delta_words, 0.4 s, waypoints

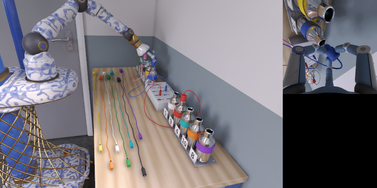R 107 379 1193, 71 70 -1, 70 -71 -5, 27, tips 0 -18 130, 21 11 132, -21 9 133. Base. Camera 559, 3 47 88, 100 -6 0

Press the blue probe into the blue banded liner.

R right 6 up 6 near 1 tipleft 12 open 14t500492502i505504500m495504500 B500500500
